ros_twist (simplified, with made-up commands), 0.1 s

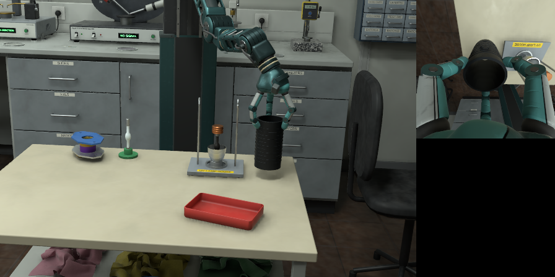R 621 195 173, 0 0 -100, -61 -79 1, 73, tips 0 -45 152, 38 22 152, -40 23 152. Base. Camera 2146 -159 602, -95 11 -30, 10 99 3

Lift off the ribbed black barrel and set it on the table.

twist: {linear: {x: -0.001, y: 0.000, z: -0.094}, angular: {x: 0.00, y: 0.00, z: 0.00}}
gripper: {position: 0.058}
thumb: {thumb_x: 0.000, thumb_y: 0.000, thumb_z: 0.000}
index: {index_x: 0.000, index_y: 0.000, index_z: 0.000}
middle: {middle_x: 0.000, middle_y: 0.000, middle_z: 0.000}
cmd_vel: {linear: {x: 0.000, y: 0.000}, angular: {z: 0.00}}
